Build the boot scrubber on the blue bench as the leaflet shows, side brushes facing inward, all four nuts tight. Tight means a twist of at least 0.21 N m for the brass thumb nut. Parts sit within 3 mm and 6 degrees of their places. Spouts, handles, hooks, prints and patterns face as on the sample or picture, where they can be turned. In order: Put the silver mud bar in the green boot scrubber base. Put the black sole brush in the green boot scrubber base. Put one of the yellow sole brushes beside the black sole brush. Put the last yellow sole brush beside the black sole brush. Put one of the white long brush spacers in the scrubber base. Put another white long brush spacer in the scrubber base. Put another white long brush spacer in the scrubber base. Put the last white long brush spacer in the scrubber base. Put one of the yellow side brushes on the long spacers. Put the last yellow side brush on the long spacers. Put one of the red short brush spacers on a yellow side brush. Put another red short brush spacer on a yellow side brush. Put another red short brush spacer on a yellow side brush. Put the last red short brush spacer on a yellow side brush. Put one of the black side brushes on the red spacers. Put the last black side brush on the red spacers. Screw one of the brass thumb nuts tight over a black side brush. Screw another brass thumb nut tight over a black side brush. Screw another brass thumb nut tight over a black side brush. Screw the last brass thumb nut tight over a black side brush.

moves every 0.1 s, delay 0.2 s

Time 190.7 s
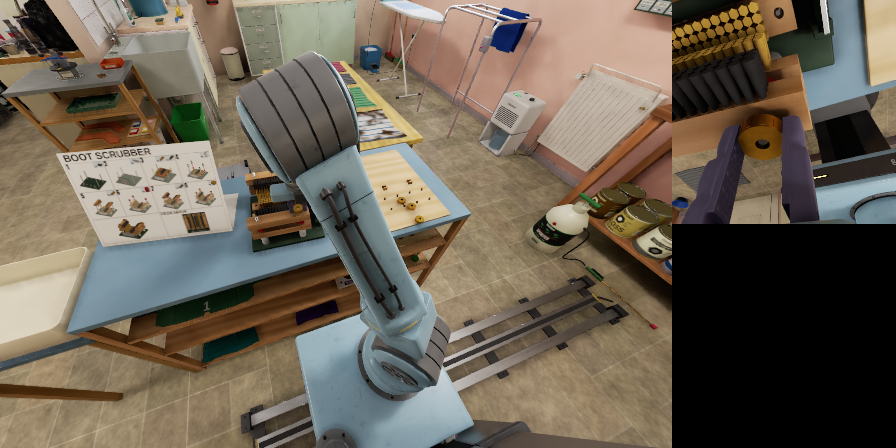C552 R476633372500600501598500520027e491532309 E481552

R500500500500500500512
hold
hold
hold
hold
R502500502500491500500e497501500
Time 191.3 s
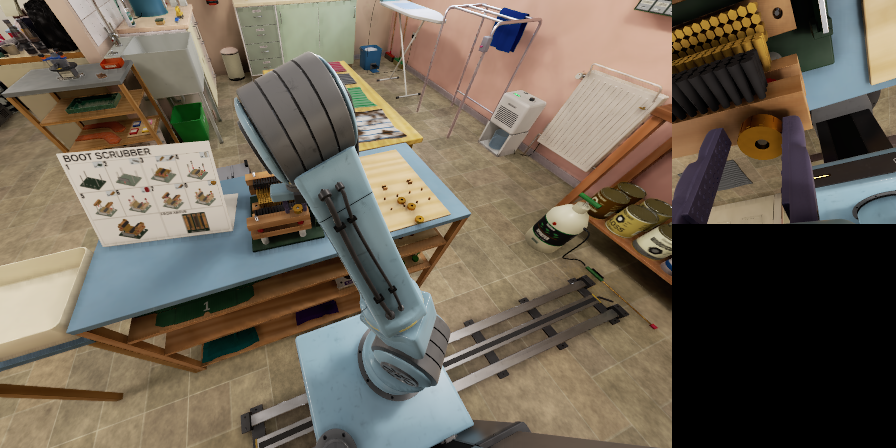C552 R476633372500600501598500518039e491532309 E481552

R503500504500479500500
R501500506500464500500
R497500508500450500500
R494500507500444500500
R492500505500442500500
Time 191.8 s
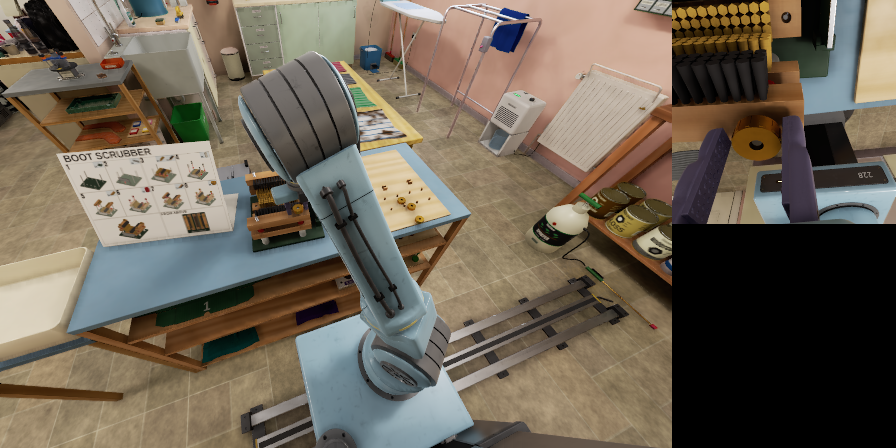C552 R477633374500600501588499548039e492532311 E481552

R492500503500443500500
R490500502500442500500
R490500500500441500500
R491500498500442500500
R492499496500443500500
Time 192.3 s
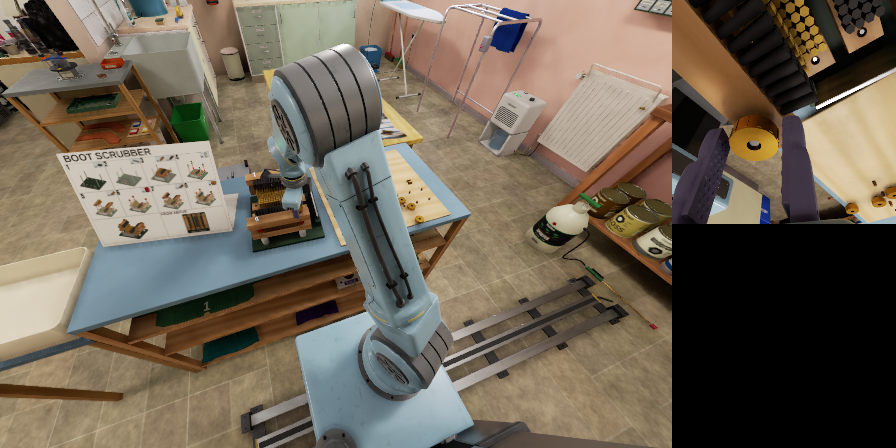C552 R472633376500600501498499600039e498532317 E481552

R493500494500442500500
R495500492500442500500
R496500491500442500500
R498500491500442499500
R500500490500442499500
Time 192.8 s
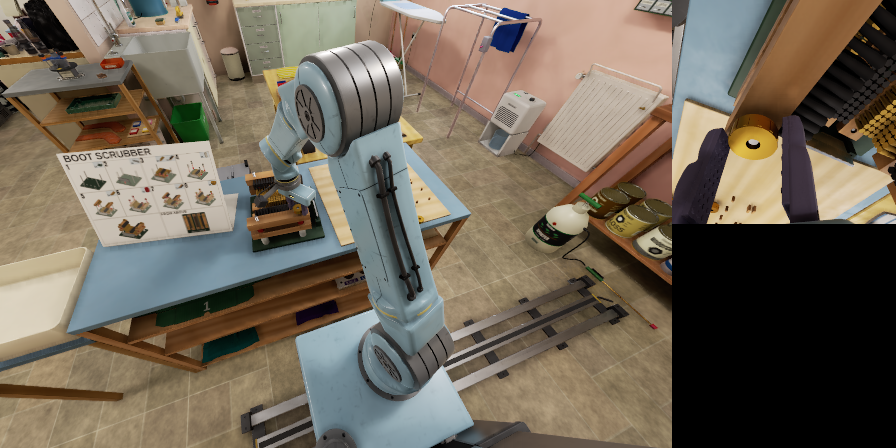C552 R468633374500600501415499552039e504531320 E481552

R503500491500443500500
R505500492500444500500
R506500493500445500500
R506500494500445500500
R508500496500445500500
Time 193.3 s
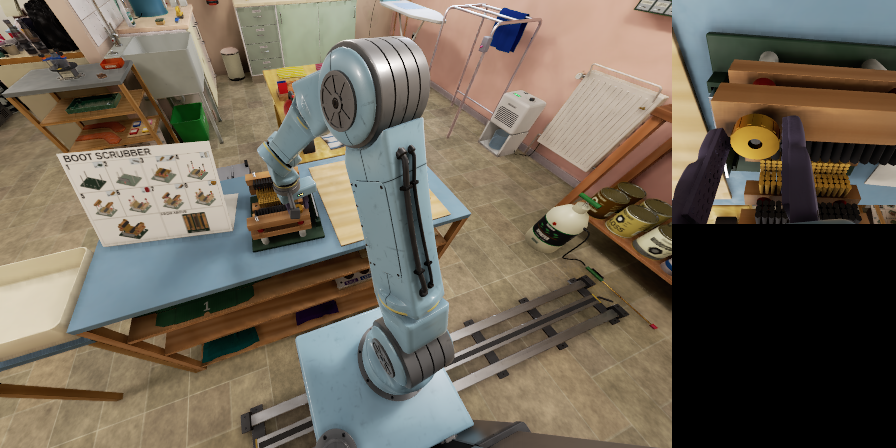C552 R469633369500600501421501439039e511530322 E481552

R509500498500446500500
R509500499500448500500
R508501501500447500500
R508500503500448500500
R507500505500448500500
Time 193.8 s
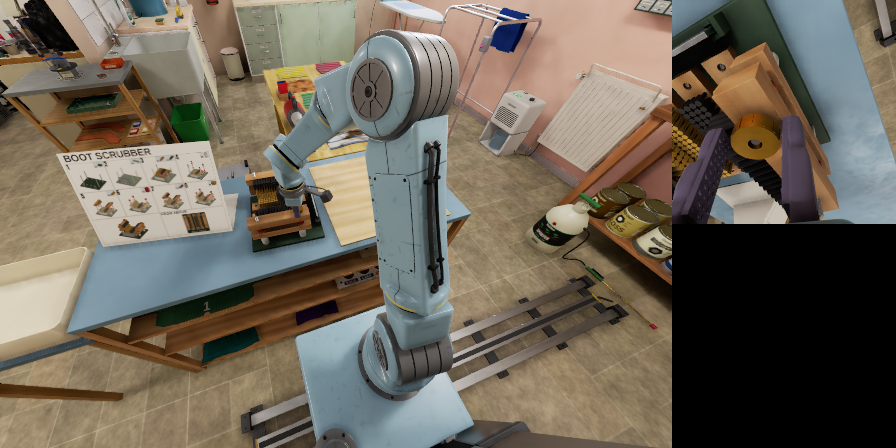C552 R473633367500600501512501401039e519530325 E481552

R506500506500448500500
R505500507500448500500
R504500508500447500500
R501500508500455500500
R499501506500465499500e512510515
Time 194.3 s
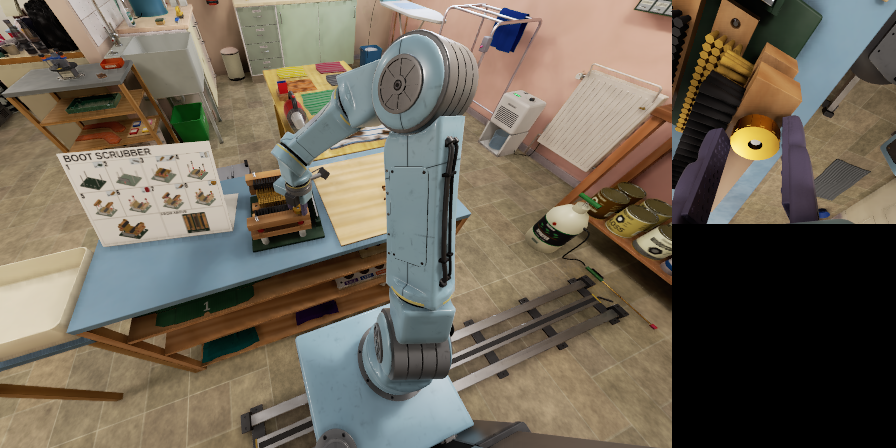C552 R476633369500600501585501448039e528532330 E481552

R497500503500479500500
R497500501500491500461
R497500499
hold
hold
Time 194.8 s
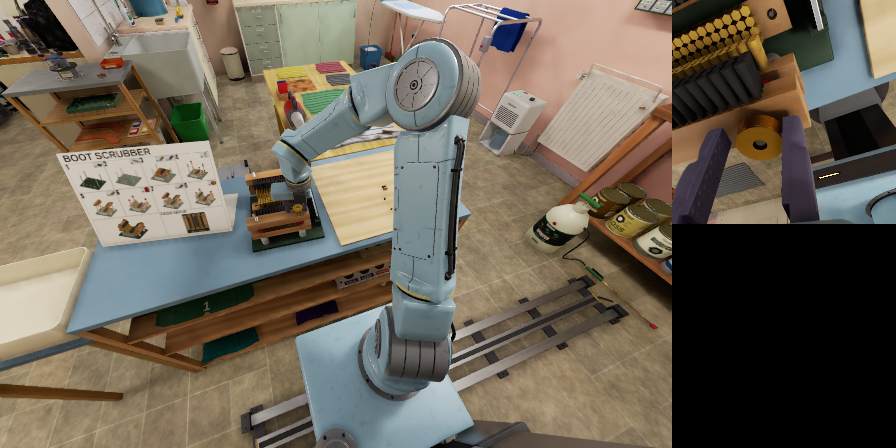C552 R476633372500600501599500510039e532535336 E481552

hold
hold
R500500499500512500500
R500500497500526500500
R499500496500539500500
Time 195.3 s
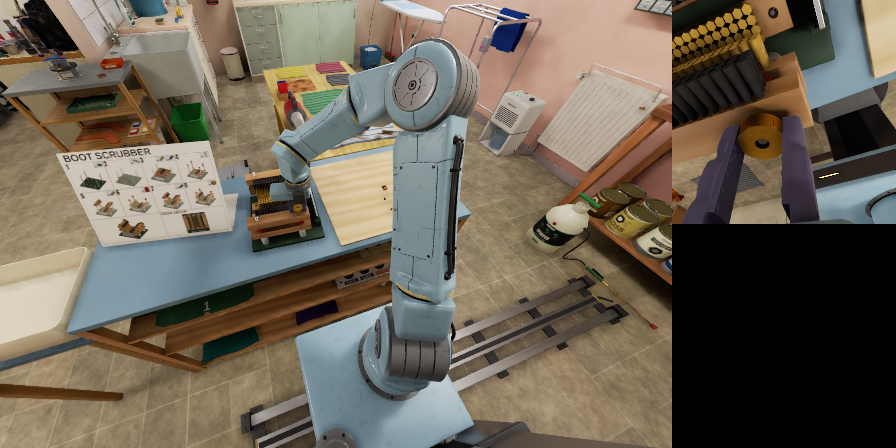C552 R476633372500600501599500511027e532535336 E481552

R498500495500547500500
R497500495500552500500
R496500496500554501500
R495500497500554501500
R494500498500554500500
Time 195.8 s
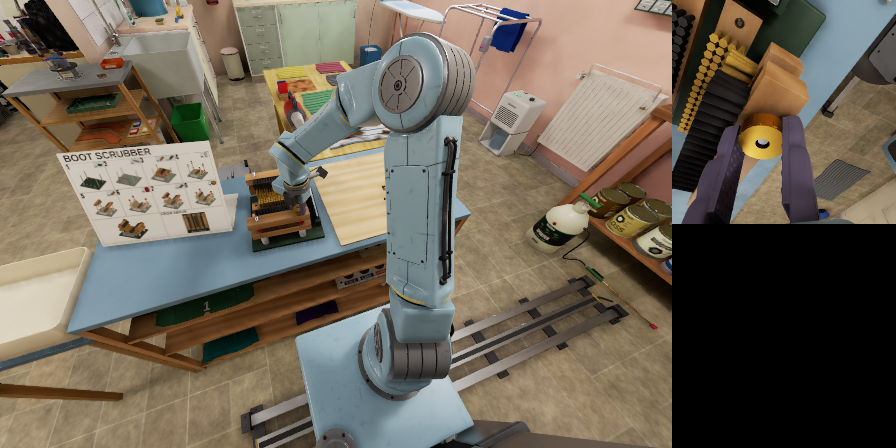C552 R475633370500600501580500439027e526532331 E481552

R493500499500556500500
R493500500501556500500
R493500502501554500500
R494500503500555500500
R494500504500554500500
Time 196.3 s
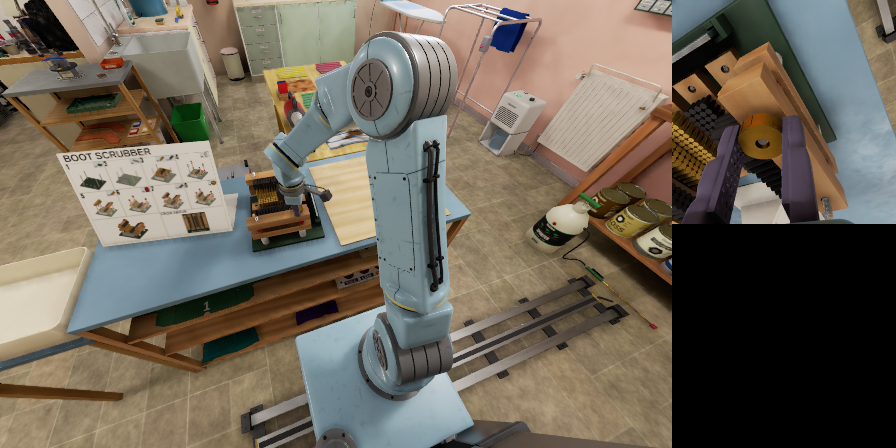C552 R472633368500600501488501401027e518530325 E481552

R495500505501555500500
R496500506500555500500
R498500507500554500500
R499500507500555500500
R500500507500556500500e490502498
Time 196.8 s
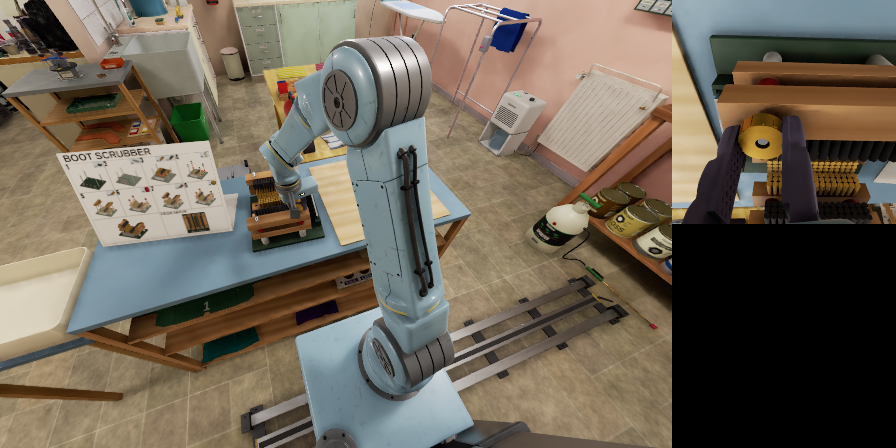C552 R469633370500600501408500461027e510530322 E481552

R502500507500555500500
R503500507500555500500
R504500506500554500500
R505500505500555500500
R506500503500555500500
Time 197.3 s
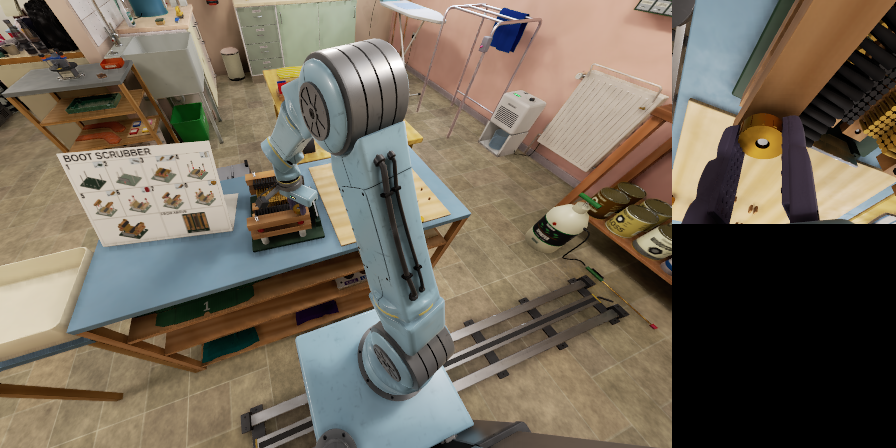C552 R470633374500600501420499560027e504531320 E481552

R506500502500555500500
R507500501500556500500
R506500499500555500500
R506500498500554500500
R505500497500556500500
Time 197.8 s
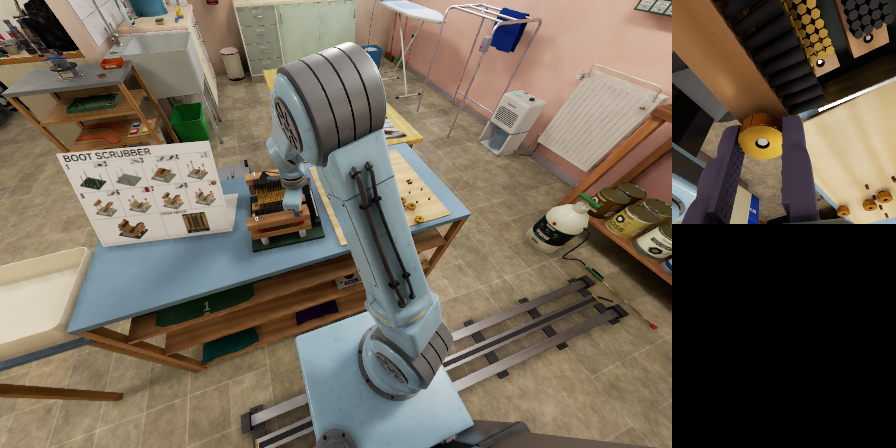C552 R472633375500600501503499600027e498532316 E481552

R504500496500555500500
R503500495500553500500
R502500495500545500500
R501500497500533500500e483505489
R500500498500518500500
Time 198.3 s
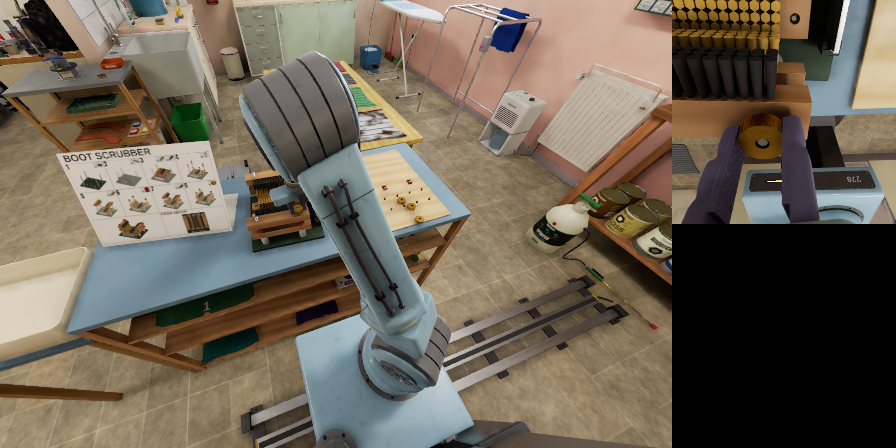C552 R476633373500600501592500539027e491532310 E481552

hold
hold
R500500500500500500512
hold
hold
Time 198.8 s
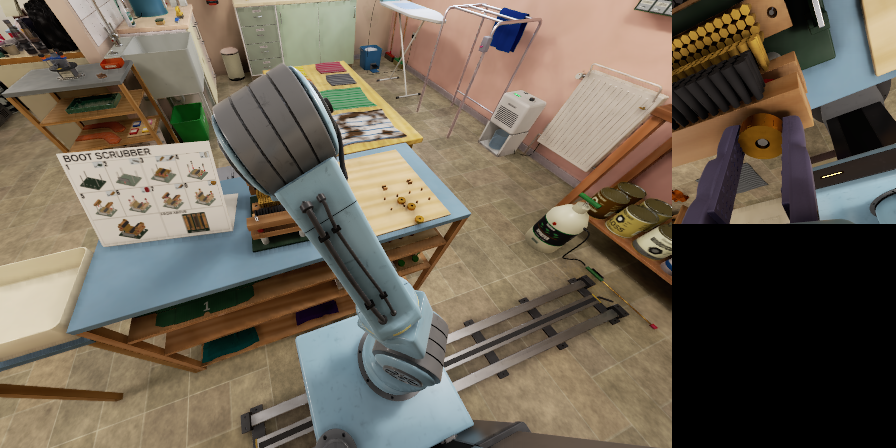C552 R476633372500600501600500509027e486534307 E481552

hold
R500500501500498500500
R502500502500489500500e496502500
R503500504500476500500
R501501506500460500500
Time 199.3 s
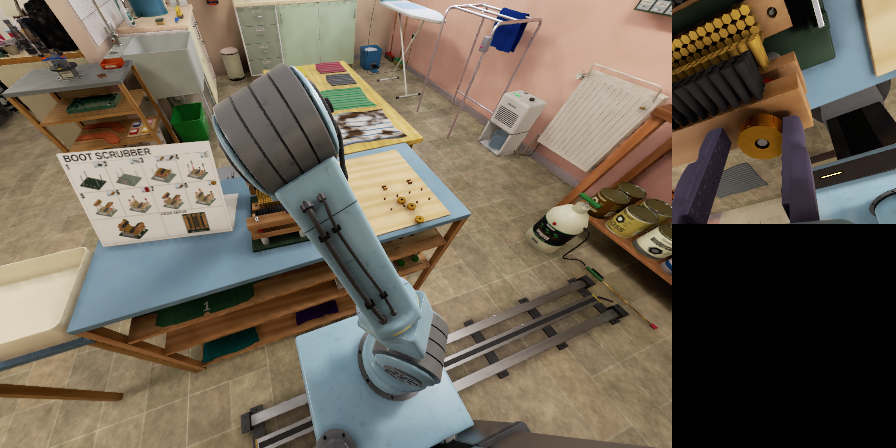C552 R476633372500600501600500509039e486534307 E481552

R498500508500449500500
R495500507500444500500
R492499506500442500500
R492500504500442500500
R491500502500441500500
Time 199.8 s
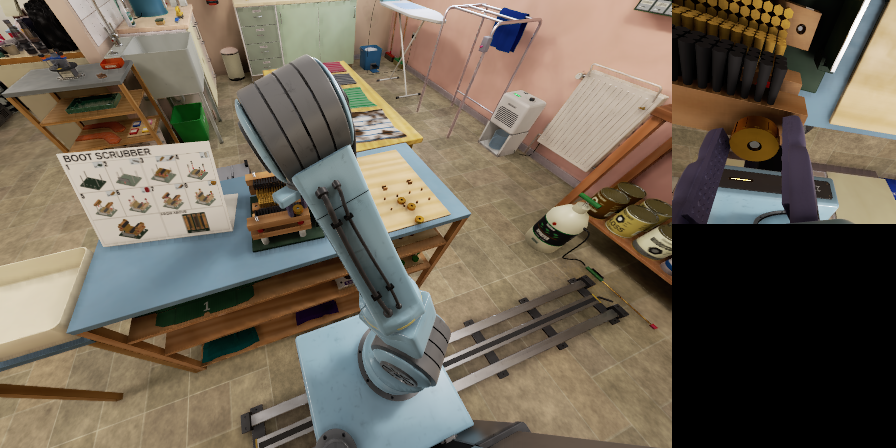C552 R475633375500600501564499577039e491533312 E481552

R490500500500442500500
R490500498500442500500
R492500496500443500500
R493499495500442500500
R494500493500441500500
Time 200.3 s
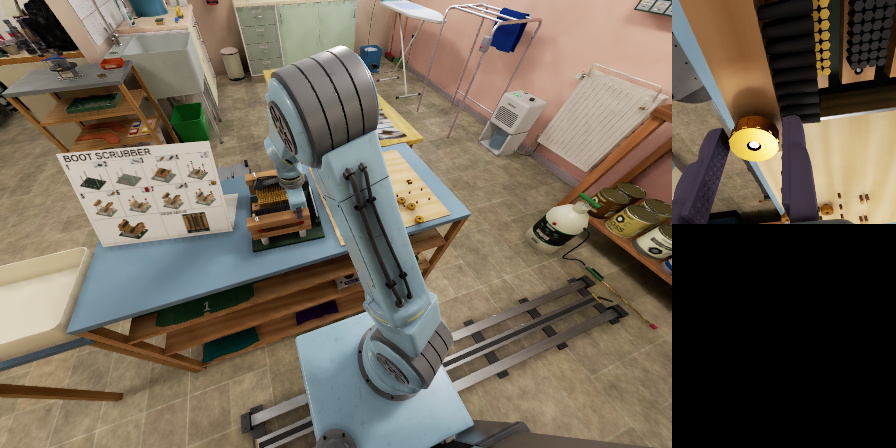C552 R470634376500600501460499592039e497532317 E481552

R496500491500442499500
R498500490500442499500
R500500491500442500500
R502500491500441500500
R504500492500443500500
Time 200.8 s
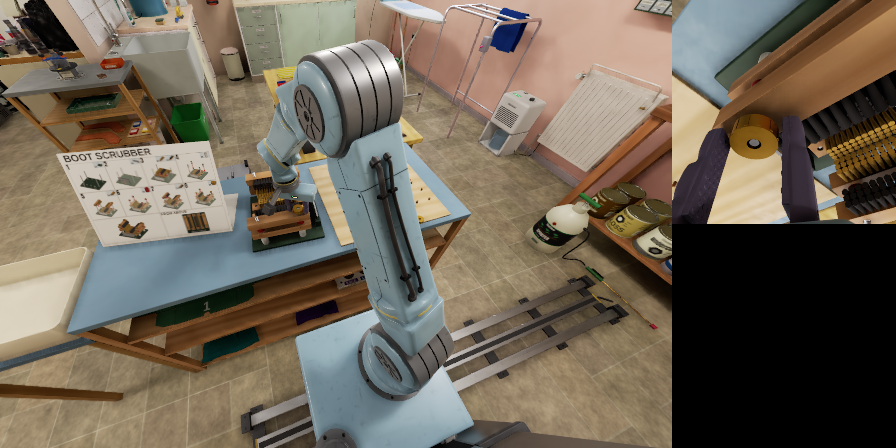C552 R468633372500600501400500506039e504531319 E481552

R505500493500444500500
R507500494500445500500
R508500495500444500500
R509500497500446500500
R509500500500446500500
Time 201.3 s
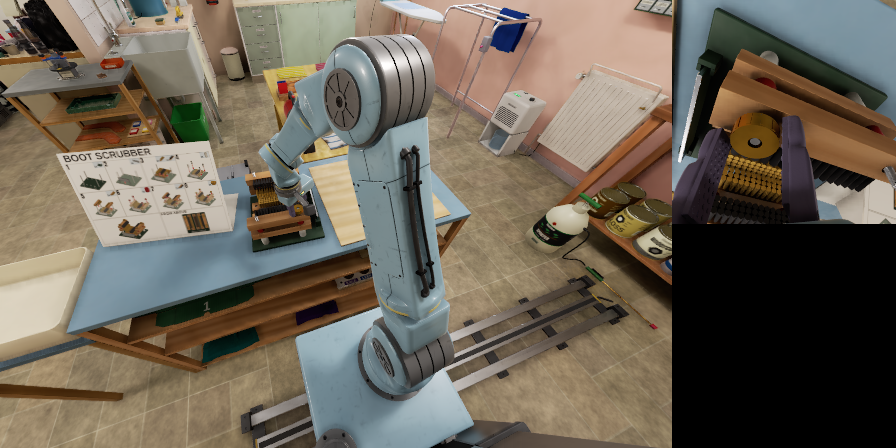C552 R470633368500600501450501414039e512530321 E481552

R509500501500446500500
R508501503500446500500
R507501504500447500500
R506500506500447500500
R505499507500447500500
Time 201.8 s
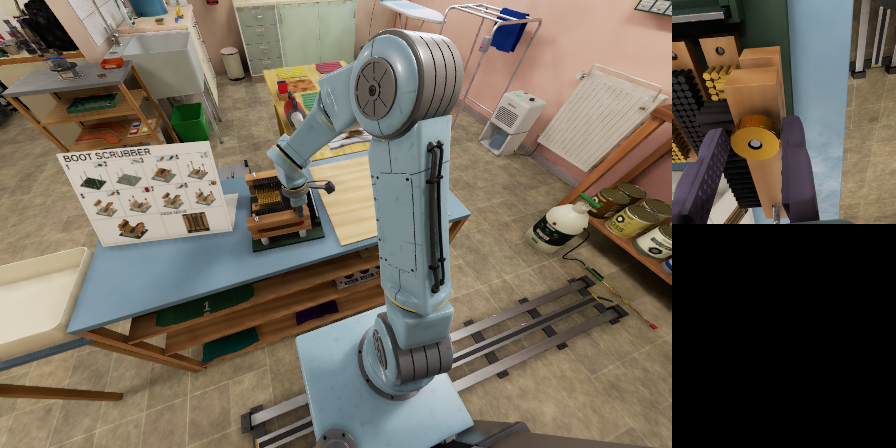C552 R475634367500600501548501412039e520530325 E481552

R504500507500450500500
R501501506500459500500
R498500505500471500500
R497500503500484500500
R497500501500495500461
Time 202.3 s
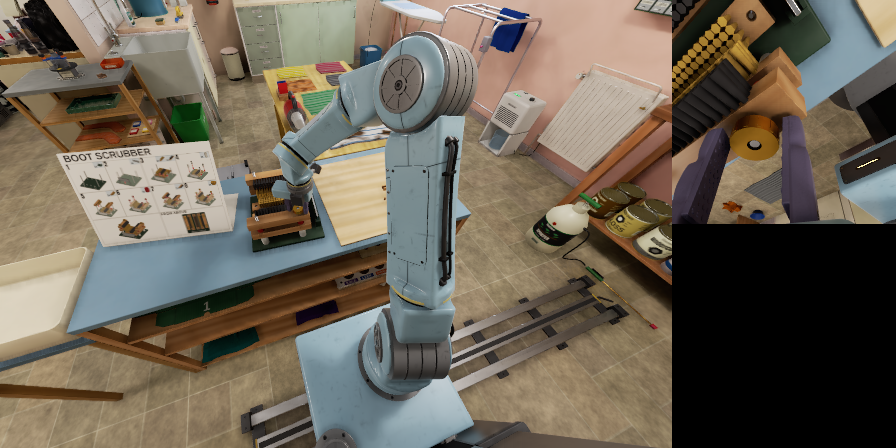C552 R477634371500600501599500487039e528532331 E481552

hold
hold
hold
hold
hold
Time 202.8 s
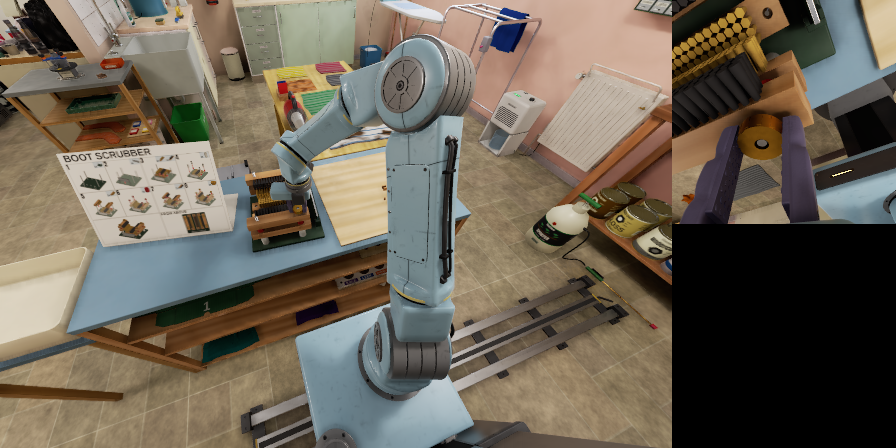C552 R476634372500600501600500501028e528533333 E481552

hold
hold
R500500499500512500500
R499500497500526500500
R498500496500539500500
R497500495500548500500
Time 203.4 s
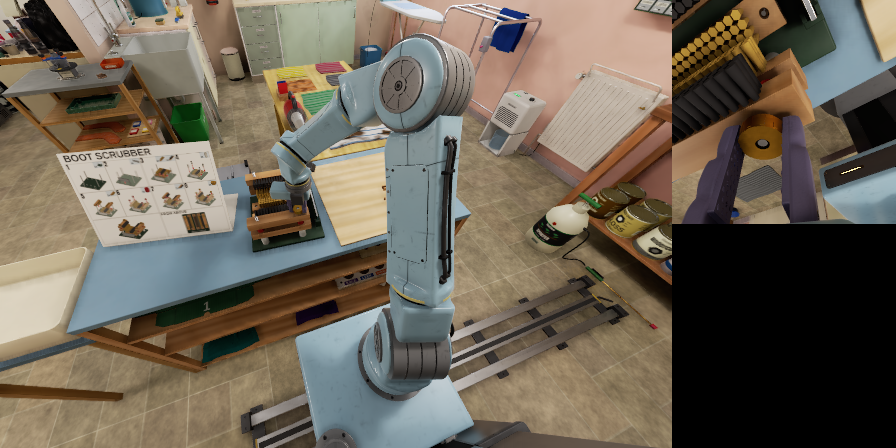C552 R476634371500600501599500488027e527533332 E481552

R496500495500552500500
R495500496500553500500
R494500497500553500500
R494500498500552500500
R493500499500553500500
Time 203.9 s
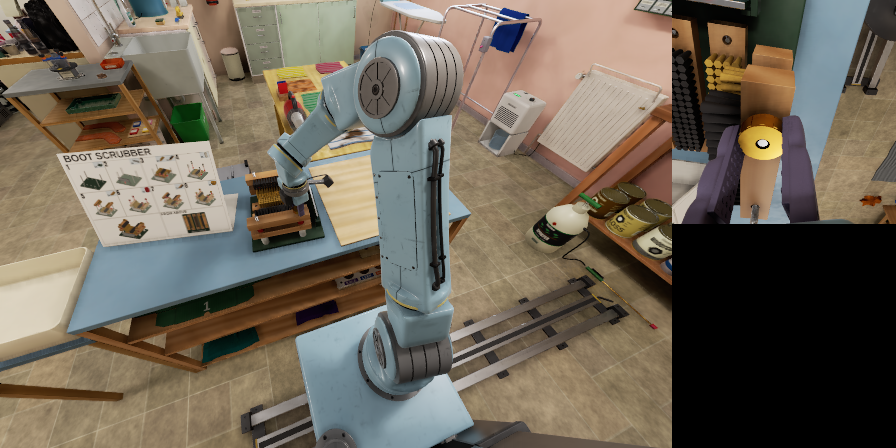C552 R474634369500600501550501413027e521531327 E481552

R493500501500555500500
R493500502500556500500
R494500503500555500500
R494500505500555500500
R495500506500556500500
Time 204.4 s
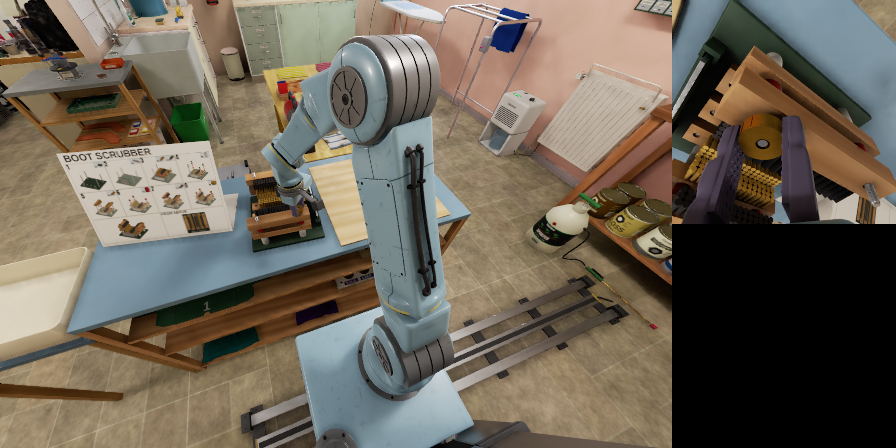C552 R471634368500600501451501413027e513530322 E481552

R497500507501556500500
R498500507501556500500
R499500507500555500500
R501500507500556500500
R502500507500556500500
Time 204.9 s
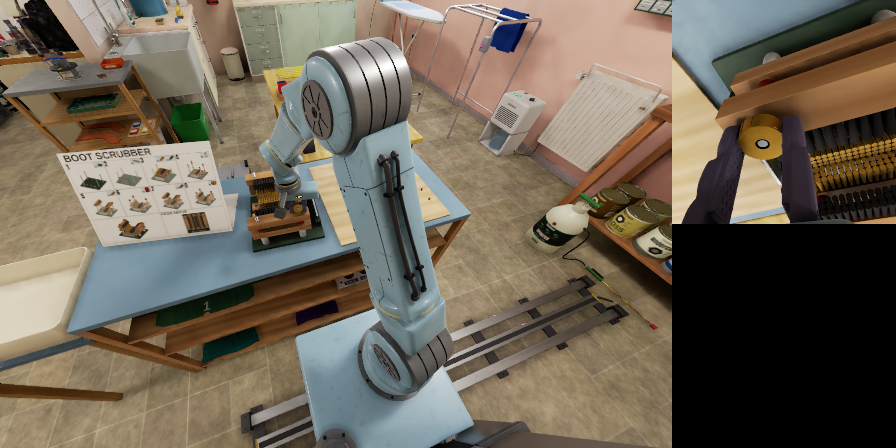C552 R469634371500600501400500499027e505531319 E481552

R504500506500556500500
R505500505500556500500
R505500504500555500500
R506500503500556500500
R507500502500554500500
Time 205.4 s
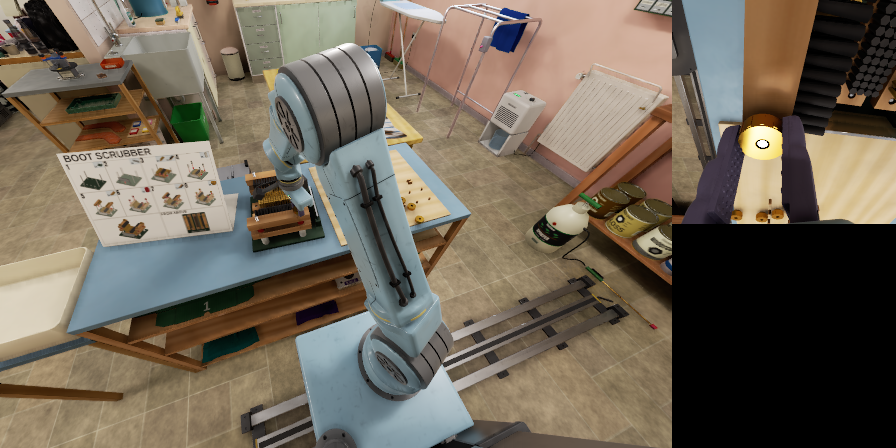C552 R471634374500600501451499587027e499532317 E481552

R507500500500556500500
R507500499500556500500
R506500497500555500500
R505500496500555500500
R504500495500556500500e487503489
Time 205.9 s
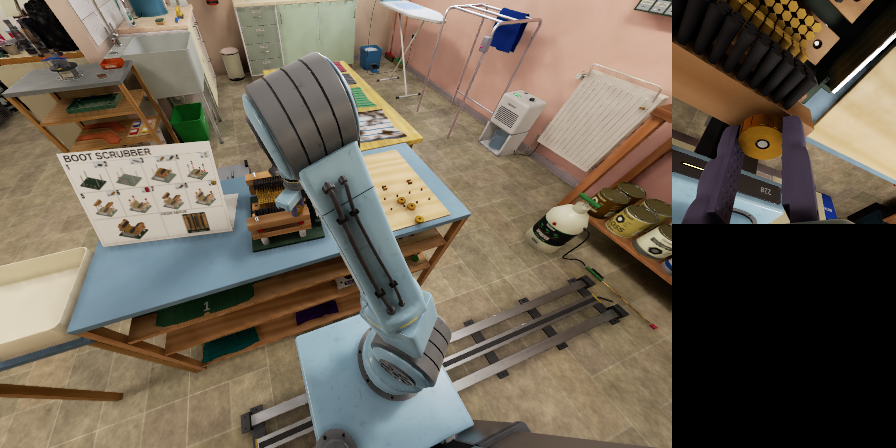C552 R474634374500600501551499586027e492533312 E481552

R503500494500556500500
R502500495500546500500e479508486
R501500496500534500500e472513485
R500500498500521500500e477512489
R500500499500508500500
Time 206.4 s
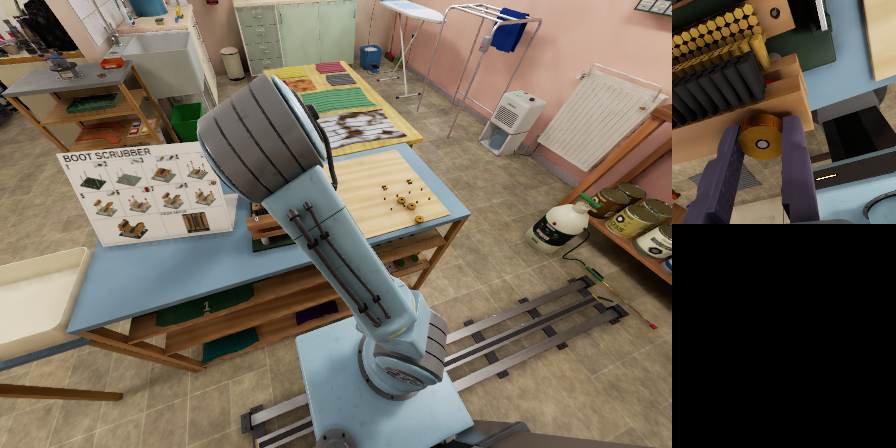C552 R476634372500600501600500506027e483535305 E481552

hold
hold
R500500500500500500512
hold
hold
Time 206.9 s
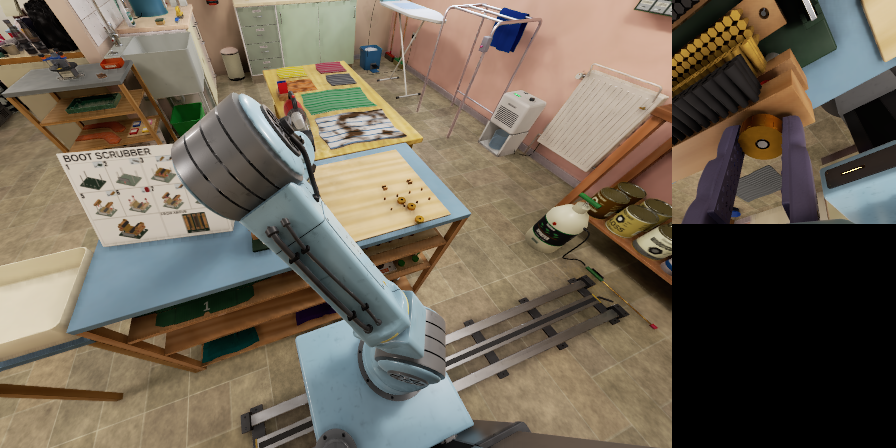C552 R476634371500600501600500493027e477538302 E481552

hold
R500500501500496500500
R503500502500485500500e499502502
R504500505500471500500
R501500507500457500500
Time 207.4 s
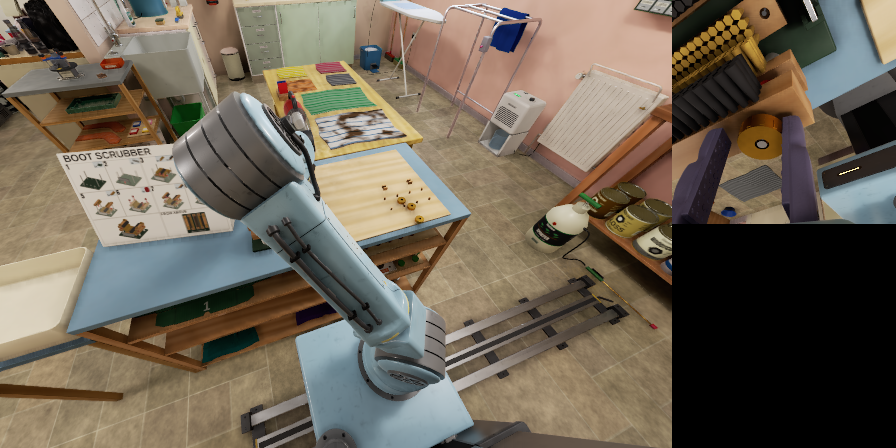C552 R476634371500600501600500499039e477538302 E481552

R498500509500446500500
R495500507500443500500
R493500506500441500500
R492499505500441500500
R491500503500442500500
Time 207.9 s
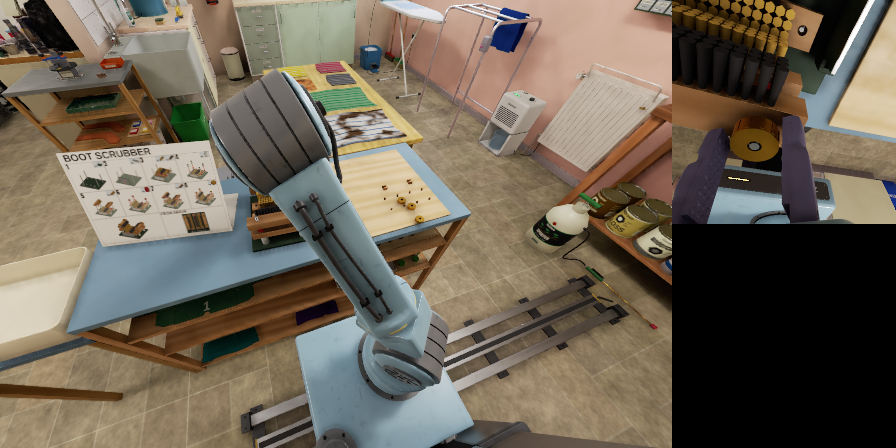C552 R476634375500600501571499571039e485535308 E481552

R490500501500442500500
R491500499500442500500
R492500496500443500500
R492500494500441500500
R493500493500442500500
